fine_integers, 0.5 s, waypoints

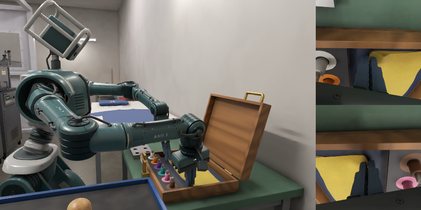R 522 -369 34, 10 27 -96, -95 -26 -17, 2. L 496 -152 28, 15 -24 -96, 99 -2 16, 2. Base. Camera 307 -991 387, 17 97 -15, 99 -17 1
52165,-36940,3422,-22919,17192,1189,241,49602,-15224,2794,20567,19846,-895,225,0,0,0

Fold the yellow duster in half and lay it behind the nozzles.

52218,-36947,3458,-22921,17190,1181,1841,49595,-15194,2654,20606,19868,-890,1825,-59,-27,-2
